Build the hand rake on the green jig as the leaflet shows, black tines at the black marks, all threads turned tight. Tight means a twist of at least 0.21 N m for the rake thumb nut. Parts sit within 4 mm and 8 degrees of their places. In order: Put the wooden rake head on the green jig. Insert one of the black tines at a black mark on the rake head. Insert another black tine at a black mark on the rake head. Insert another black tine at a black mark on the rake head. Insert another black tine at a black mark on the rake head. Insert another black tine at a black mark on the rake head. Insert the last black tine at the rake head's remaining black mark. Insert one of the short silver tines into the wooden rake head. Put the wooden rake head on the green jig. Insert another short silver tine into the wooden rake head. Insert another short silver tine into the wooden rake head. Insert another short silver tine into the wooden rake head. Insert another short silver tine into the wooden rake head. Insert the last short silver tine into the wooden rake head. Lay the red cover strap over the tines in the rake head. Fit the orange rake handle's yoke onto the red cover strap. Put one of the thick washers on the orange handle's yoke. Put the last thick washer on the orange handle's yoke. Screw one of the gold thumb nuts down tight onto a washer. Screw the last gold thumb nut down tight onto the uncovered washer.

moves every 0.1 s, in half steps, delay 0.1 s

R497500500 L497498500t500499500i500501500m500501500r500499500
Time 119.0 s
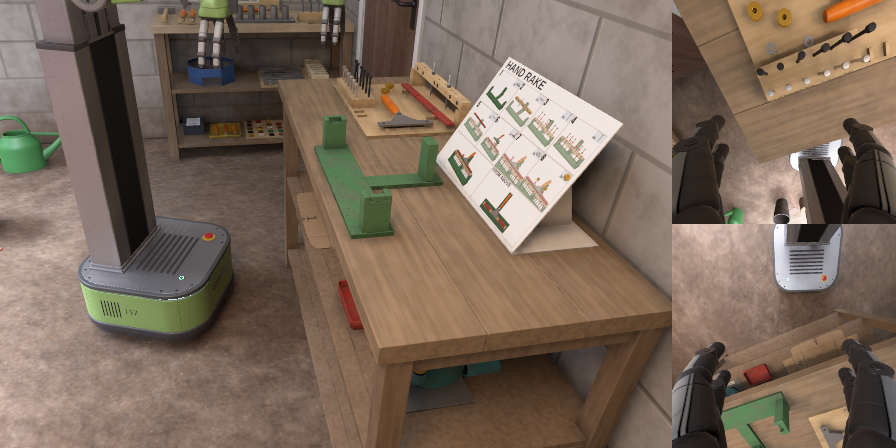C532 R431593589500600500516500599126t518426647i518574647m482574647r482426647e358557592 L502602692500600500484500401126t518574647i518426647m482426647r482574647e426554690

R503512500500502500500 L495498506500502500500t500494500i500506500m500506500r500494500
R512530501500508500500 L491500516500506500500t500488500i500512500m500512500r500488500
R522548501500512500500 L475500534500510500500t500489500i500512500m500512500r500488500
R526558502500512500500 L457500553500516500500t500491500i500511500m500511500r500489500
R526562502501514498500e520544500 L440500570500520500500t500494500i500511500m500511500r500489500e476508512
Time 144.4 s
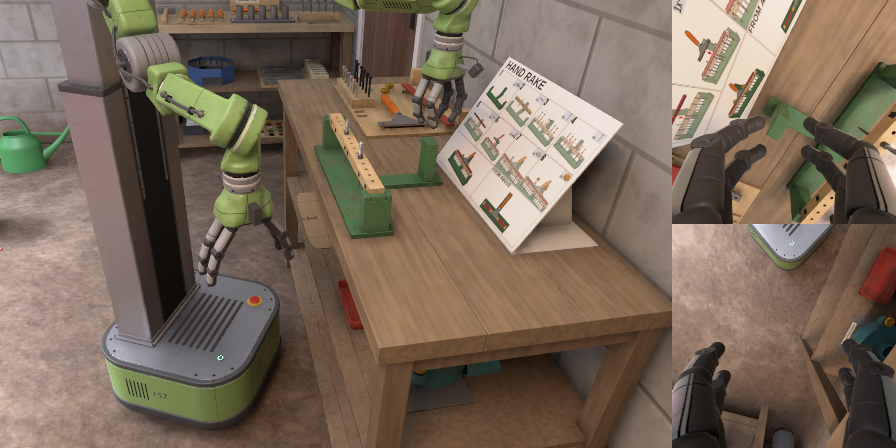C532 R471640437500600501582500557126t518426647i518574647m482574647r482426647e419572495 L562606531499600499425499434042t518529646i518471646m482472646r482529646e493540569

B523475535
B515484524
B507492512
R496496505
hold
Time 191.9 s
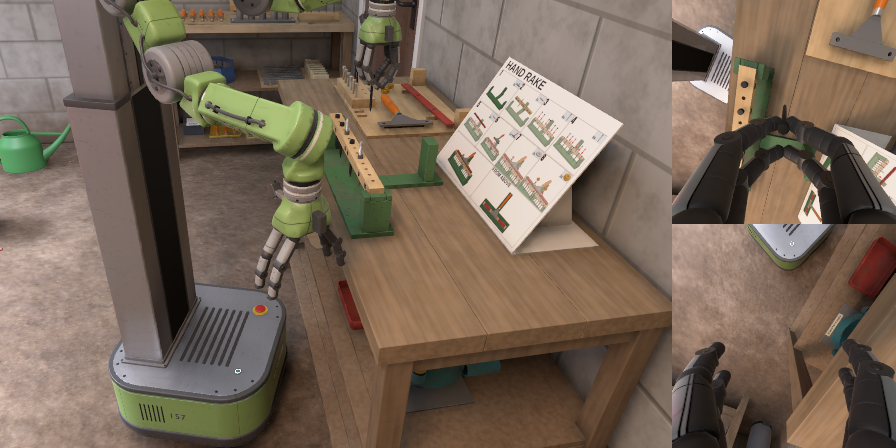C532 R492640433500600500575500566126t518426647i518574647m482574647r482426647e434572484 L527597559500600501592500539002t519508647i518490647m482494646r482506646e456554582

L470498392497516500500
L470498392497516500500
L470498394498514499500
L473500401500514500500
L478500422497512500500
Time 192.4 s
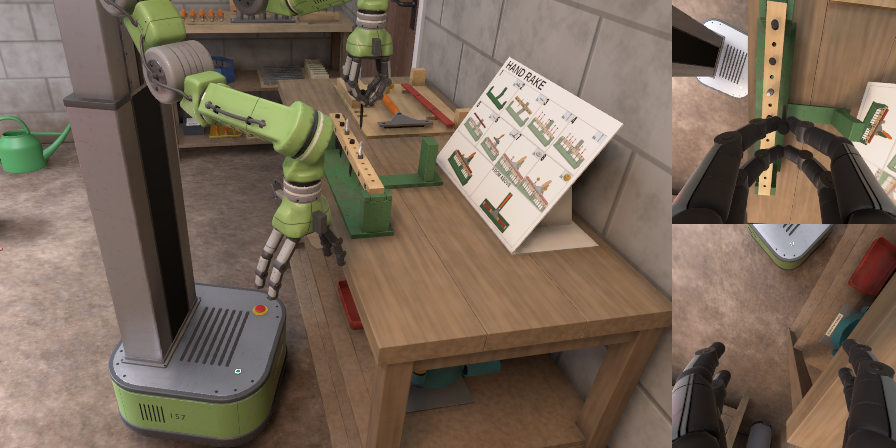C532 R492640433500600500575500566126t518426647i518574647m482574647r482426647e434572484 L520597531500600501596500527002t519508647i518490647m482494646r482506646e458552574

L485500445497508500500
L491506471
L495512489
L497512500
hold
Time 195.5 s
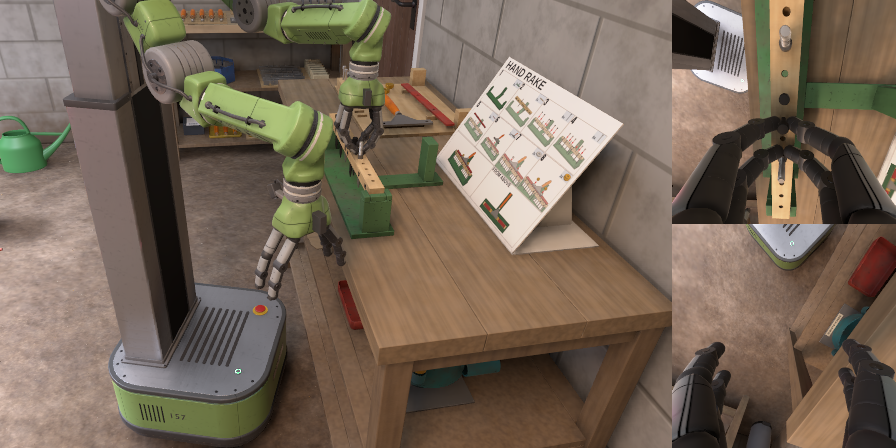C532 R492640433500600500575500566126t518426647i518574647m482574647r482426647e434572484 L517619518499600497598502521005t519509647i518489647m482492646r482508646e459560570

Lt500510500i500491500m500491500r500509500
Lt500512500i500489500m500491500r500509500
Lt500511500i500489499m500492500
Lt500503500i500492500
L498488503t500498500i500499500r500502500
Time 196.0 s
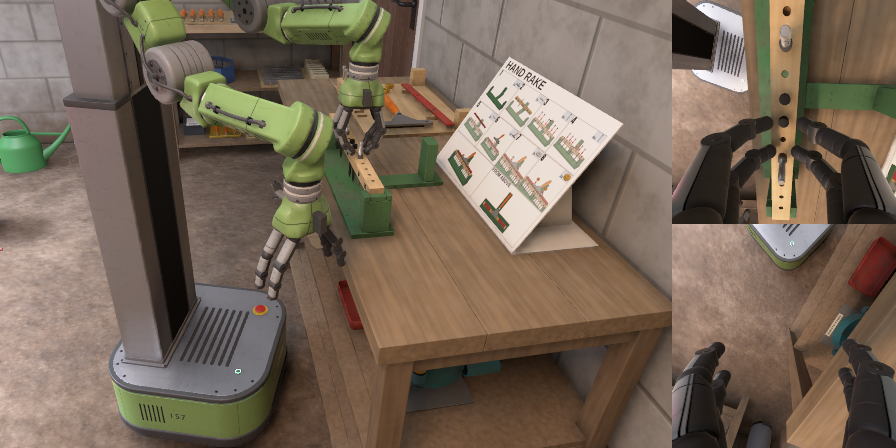C532 R492640433500600500575500566126t518426647i518574647m482574647r482426647e434572484 L517619518498600497598502521027t519522646i518479646m482483646r482517646e459561570

L498468503500496500500i500503500
L500452507500494500500t500498499m500503499r500497499
L503448520500494500500t500499500i500501500m500499500r500501500
L509456539500492500500i500501500
L513474564500490500500t500500501m500498501
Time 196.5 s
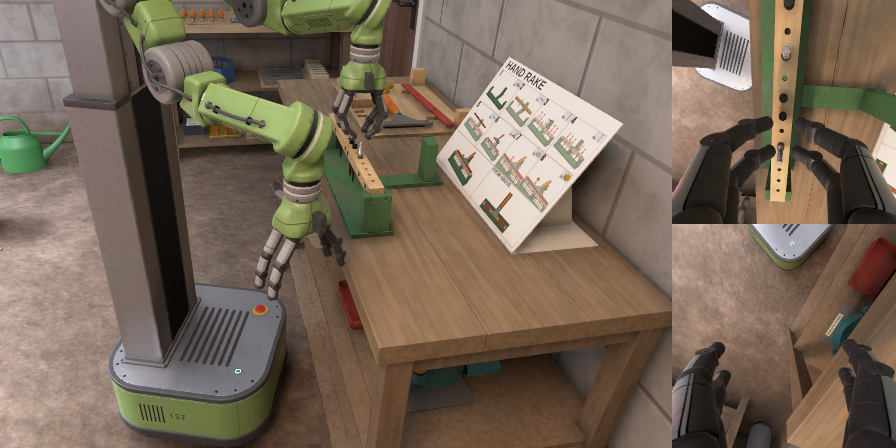C532 R492640433500600500575500566126t518426647i518574647m482574647r482426647e434572484 L517610520499600497597502525023t519519646i518480646m482483646r482517646e459558571

L519488586500488500500
L523496601502486501500
L525498609503486500500
L525500612503486500500
L525500612501486498500
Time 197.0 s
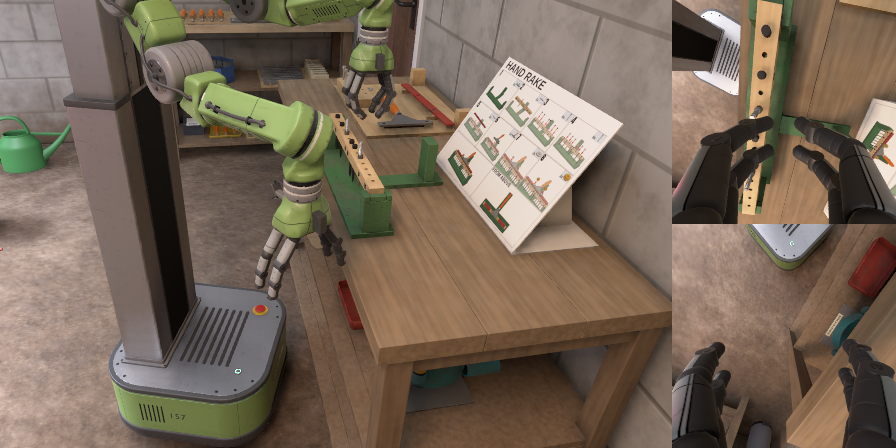C532 R492640433500600500575500566126t518426647i518574647m482574647r482426647e434572484 L523607544499600497593502536022t519519647i518481646m482481647r482519646e456557579

L526500610501486498500e498510523
L526500610503486500500e505510521
L526500610503486500500e510506520
L523498611503486500500e512500518
L518498612503486500500e510502520
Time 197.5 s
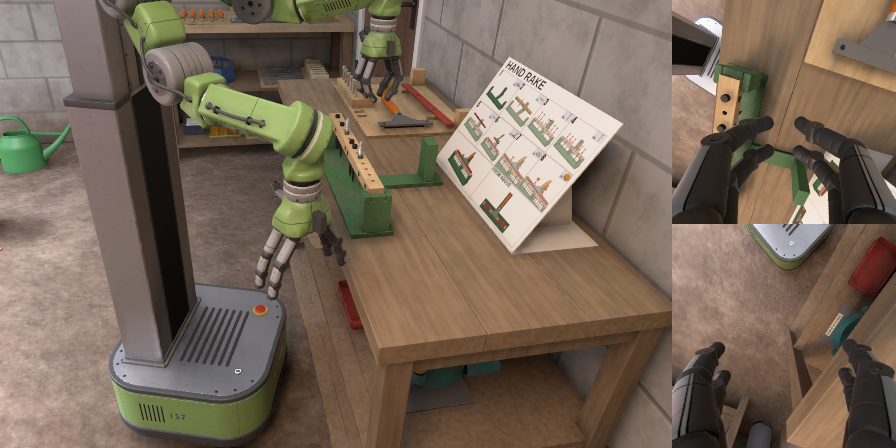C532 R492640433500600500575500566126t518426647i518574647m482574647r482426647e434572484 L530607573500600497588502547022t519519647i518481646m482481647r482519646e455559586

Re501492498 L511498611503486500500e510504520
L503500611503486500500
L498500602501488498500
L495500583501490498500
L492498566503492500500
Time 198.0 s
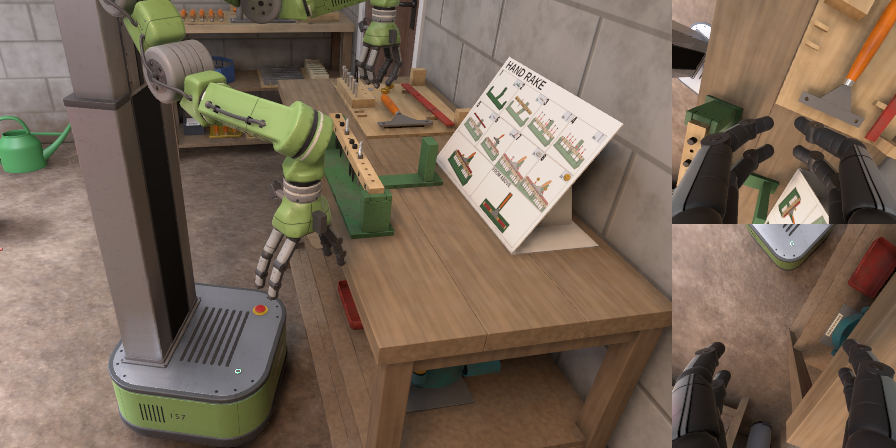C532 R492640433500600500575500566126t518426647i518574647m482574647r482426647e434571484 L532608600500600497582502557022t519519647i518481646m482481647r482519646e457560591

L491498557503492500500
L490498562502492501500
L490498579502490501500
L488500598503488500500
L489500611501486498500
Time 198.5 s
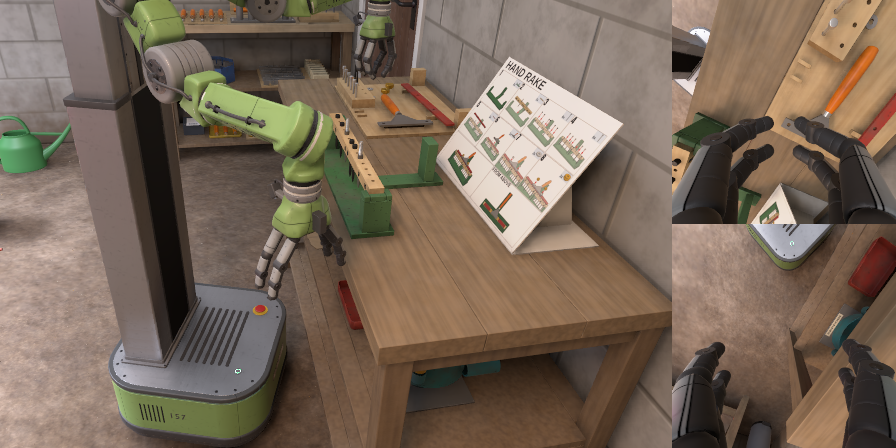C532 R492640433500600500575500566126t518426647i518574647m482574647r482426647e434572484 L530607618500600498577501564022t519519647i518481646m482481647r482519646e458560595

L491500612501486498500
L492498613503486500500
L492498613503486500500
L492498613502486501500
L492498613503486500500
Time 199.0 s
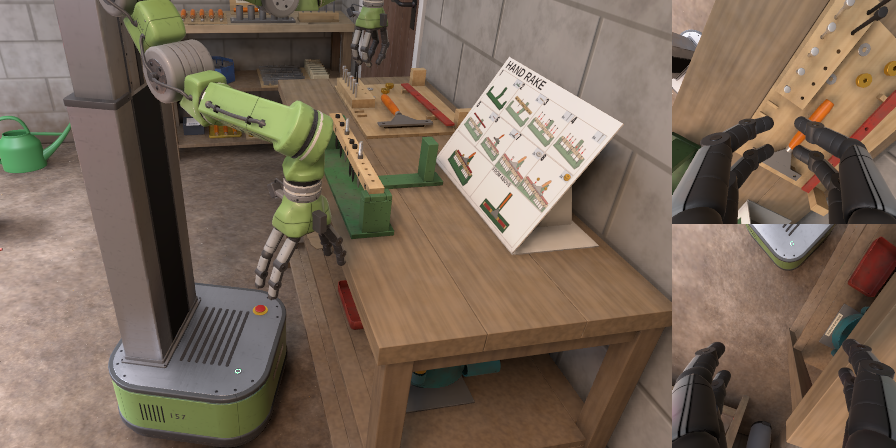C532 R492640433500600500575500566126t518426647i518574647m482574647r482426647e434572484 L528608648500600498568501573022t519519647i518481646m482481647r482519646e464559605

L493498611503484500500
L493498611503484500500
L493498611503486500500
L495504602503488500500
L495514585503490500500
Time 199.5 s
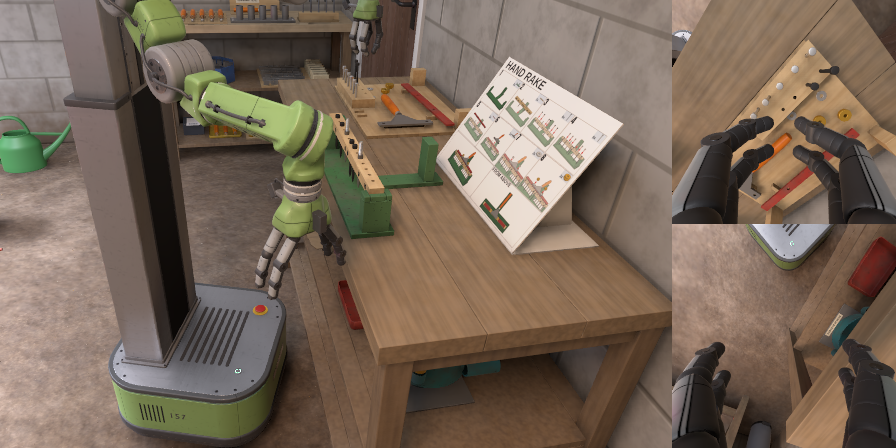C532 R492640433500600500575500566126t518426647i518574647m482574647r482426647e434572484 L527608677500600498558501581022t519519647i518481646m482481647r482519646e472554622

L495530561503492500500
L497546538
L498556516
L499554504
L500546497
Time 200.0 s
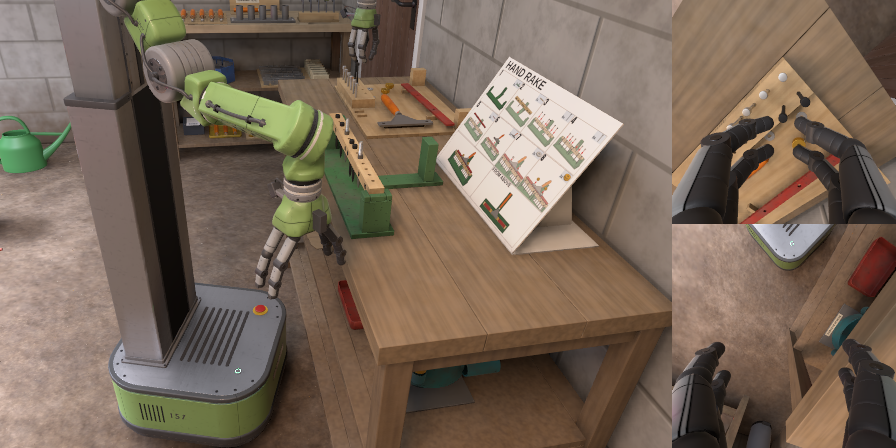C532 R492640433500600500575500566126t518426647i518574647m482574647r482426647e434572484 L526619689500600499554501584022t519519647i518481646m482481647r482519646e475553632

L500530497
L498518496
L500508497
hold
hold
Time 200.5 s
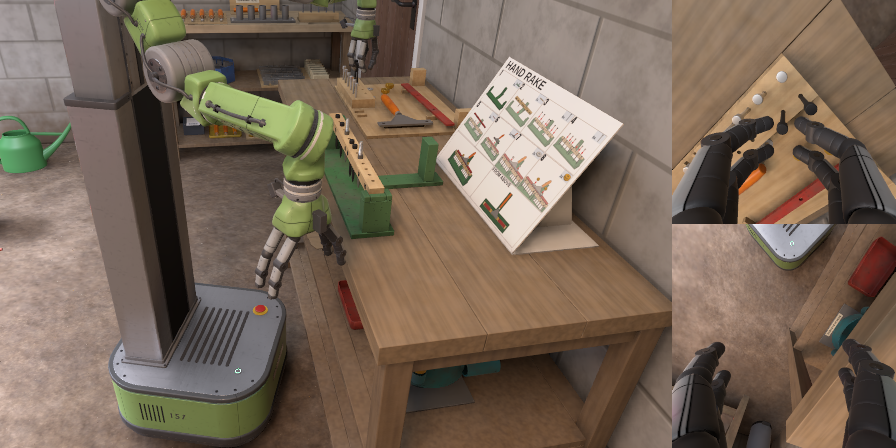C532 R492640433500600500575500566126t518426647i518574647m482574647r482426647e434572484 L526625689500600499554501584022t519519647i518481646m482481647r482519646e476555632

hold
L498498499
Lt500499500i500501501m500502500r500499501
Lt500497499i500502500m500504499r500497500
L497500500t500494498i500506498m500507497r500494498
Lt500495500i500504500m500504500r500496500
Li500504501m500503501r500496501
Lt500497501i500502501
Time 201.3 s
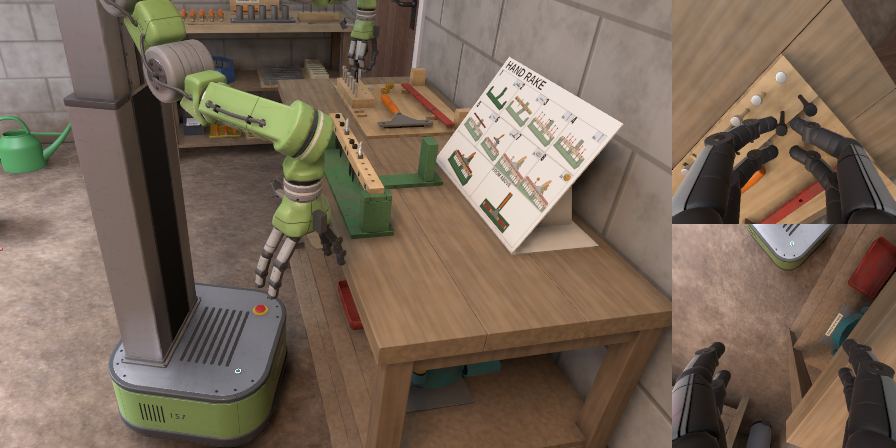C532 R492640433500600500575500566126t518426647i518574647m482574647r482426647e434572484 L526625689500600500554500584013t519513646i518485646m482486646r482514646e476555632

Lt500496500i500504500m500504500r500495500
Lt500495500i500505500m500505500r500494500
Lt500495500i500505500m500505500r500494500
Lt500495500i500505500m500505500r500494500
Li500505500m500505500
Li500505500m500504500
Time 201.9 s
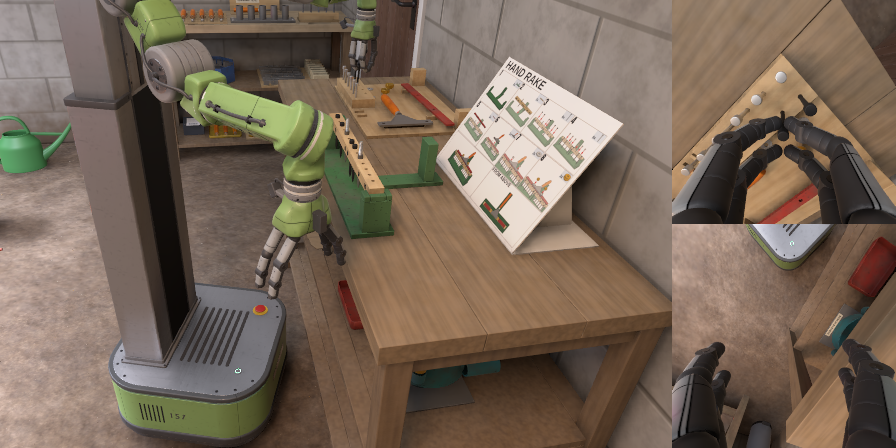C532 R492640433500600500575500566126t518426647i518574647m482574647r482426647e434572484 L526625689500600500554500584000t519506647i518491647m482492647r482507647e476555632

Lt500497499i500505498m500505498r500494498
Lt500496498i500506497m500506497r500492497
Lm500506497
hold
hold
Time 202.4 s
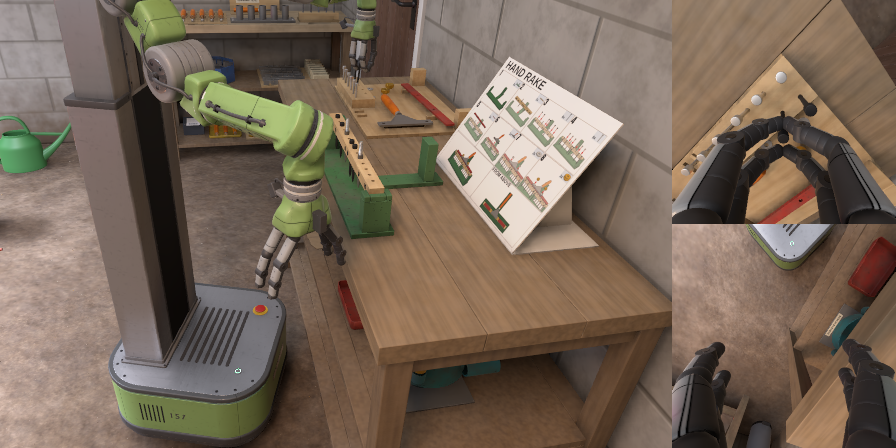C532 R492640433500600500575500566126t518426647i518574647m482574647r482426647e434572484 L526625689500600500554500584000t519505646i518493647m482493647r482505647e476555632

hold
Lr500493497
L499496494t500495498i500507497m500507497r500492496
Lm500508497r500491496
Lt500494498i500508497m500509497
L497498498t500496498i500506497m500506497r500493497
hold
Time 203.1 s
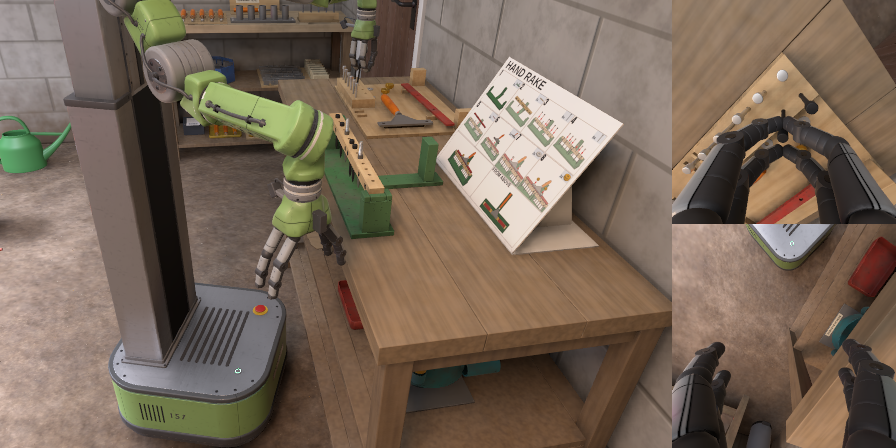C532 R492640433500600500575500566126t518426647i518574647m482574647r482426647e434572484 L527625689500600500554500584000t519505647i518493647m482493647r482505647e476555631

Lt500497499i500505498m500506497r500494497
Lt500500499i500501499m500502498r500498498
Lt500508500i500494500m500495499r500506499
Lt500514500i500488500m500489500r500513500
Lm500489501
hold
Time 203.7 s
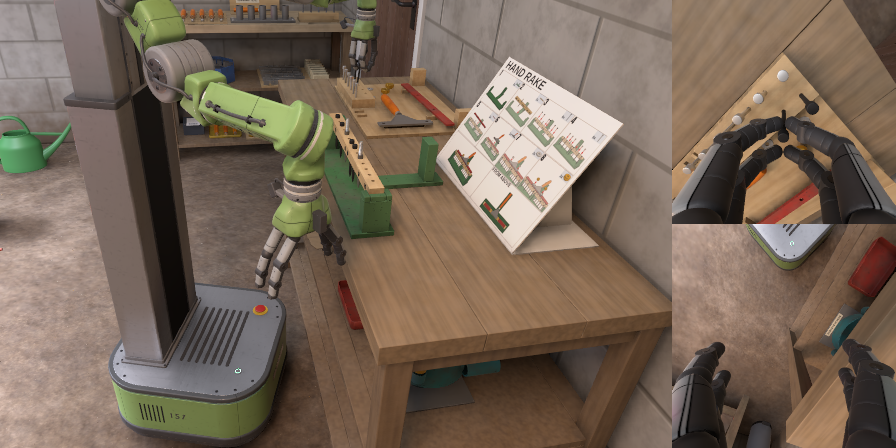C532 R492640433500600500575500566126t518426647i518574647m482574647r482426647e434572484 L526625689500600500554500584006t519511646i518489646m482489646r482510646e475555631

Lt500503500m500496500r500504500
Lr500502500
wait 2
L501498496t500499500i500501500m500501500r500499500
L505498494t500497499i500504499m500505499r500494498
L507498493t500499500i500501500m500501500r500499500
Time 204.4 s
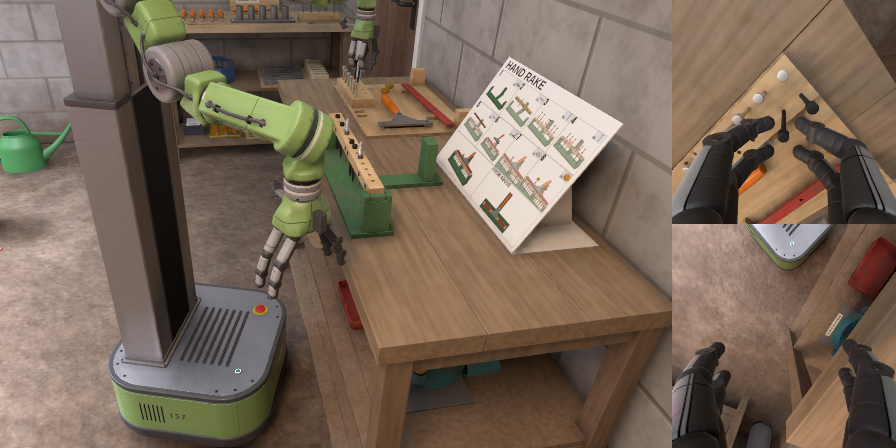C532 R492640433500600500575500566126t518426647i518574647m482574647r482426647e434572484 L527625689500600500554500584022t519519646i518482646m482481646r482519647e475555631

L506498492t500498499i500504499m500504499r500496499
Lt500500501i500499501m500499501r500502501
L500498497
hold
Lt500496500i500505500m500505500r500495500
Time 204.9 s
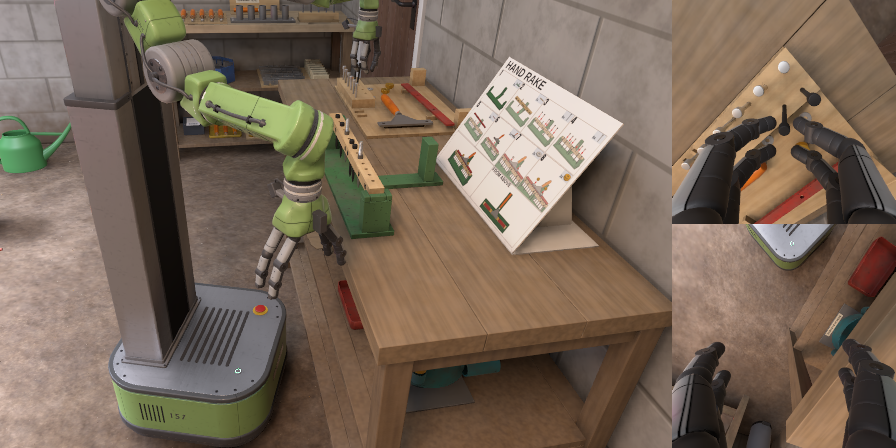C532 R492640433500600500575500566126t518426647i518574647m482574647r482426647e434572484 L528625687500600500554500584018t519517647i518483647m482483647r482517647e476555631

Lt500494500r500495500
Lm500506500r500495500
Lt500495500i500505500m500506500r500495500
Lt500495500i500505500m500505500r500495500
Lt500495500i500505500m500506500r500495500
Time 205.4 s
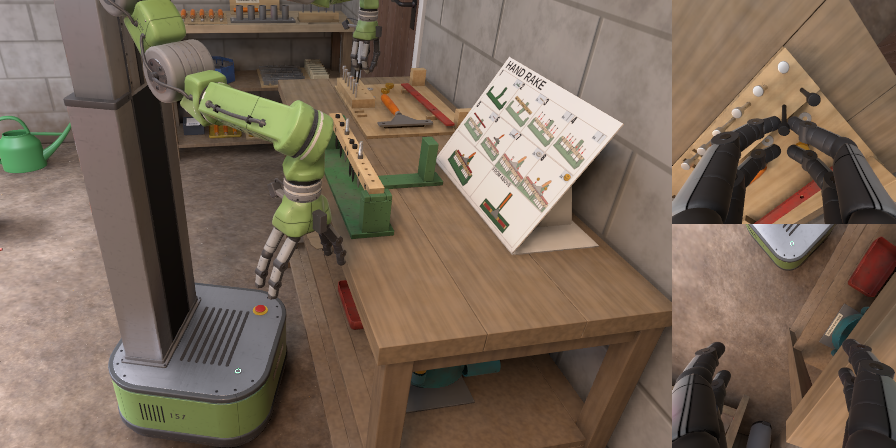C532 R492640433500600500575500566126t518426647i518574647m482574647r482426647e434572484 L528625688500600500554500584006t519510647i518489647m482490647r482511647e476555631

Lt500499500i500500499m500505500r500495500
Lt500497498i500504498m500503498r500497498
Lt500494497i500510496m500507496r500493496
hold
hold
hold
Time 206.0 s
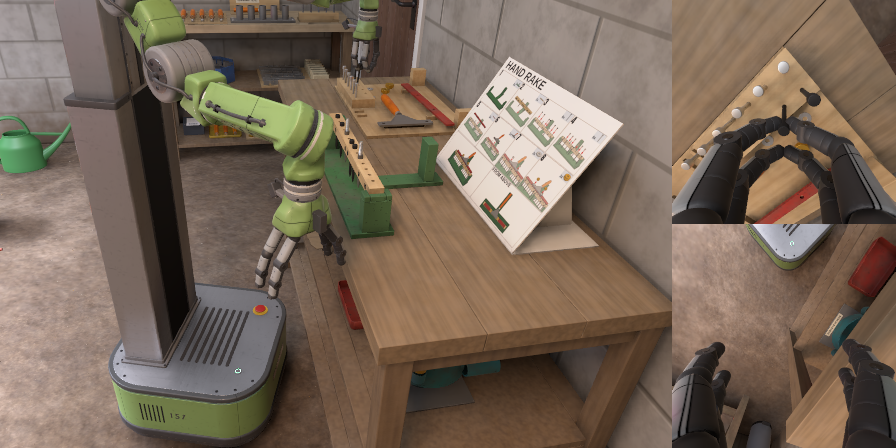C532 R492640433500600500575500566126t518426647i518574647m482574647r482426647e434572484 L528625688500600500554500584002t519509647i518491647m482494646r482507646e476555631

L498474499i500508497
L500450497
L499432492
L498426482
L500418463500500500500e495492476
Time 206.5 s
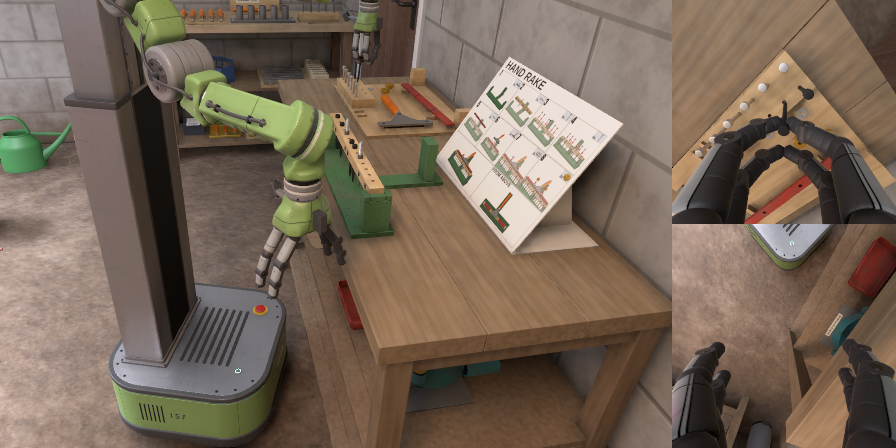C532 R492640433500600500575500566126t518426647i518574647m482574647r482426647e434572484 L528617687500600500554500584002t519509647i518491647m482494646r482507646e476553630

L502412442
L501412427
L504416416
L504436402
L504458392
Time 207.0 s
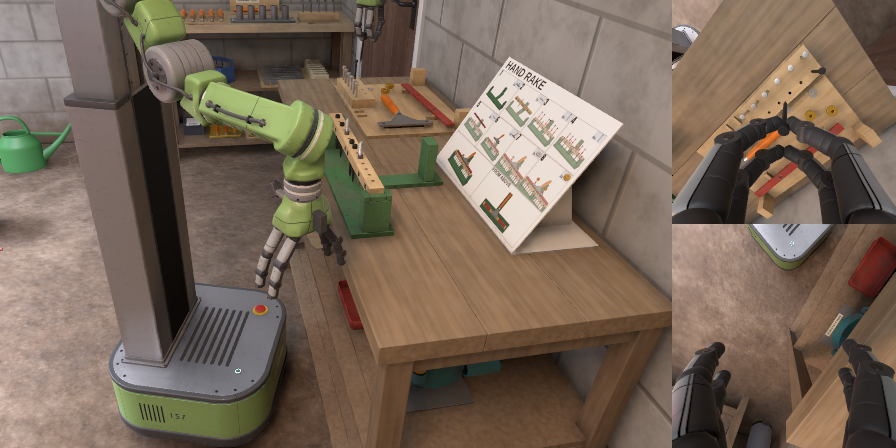C532 R492640433500600500575500566126t518426647i518574647m482574647r482426647e434571484 L529596672501600501554499584002t519509647i518491647m482494646r482507646e473550621

L506480383
L507492381
L506498379
L505500380
L506502379
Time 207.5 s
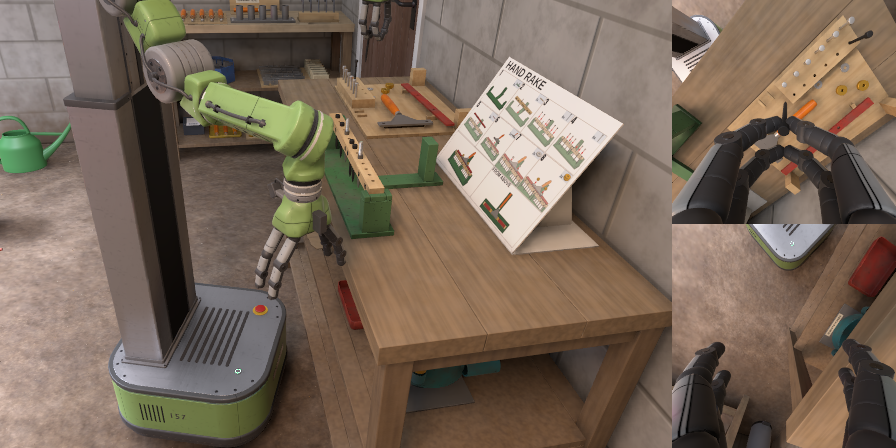C532 R492640433500600500575500566126t518426647i518574647m482574647r482426647e434571484 L531590643501600501554499584002t519509647i518491647m482494646r482507646e467548605

L506502379e480506456
L505500380e484508461
Re500500500 L507500381e490512466
L505500380e492504467
L504502379e495504469
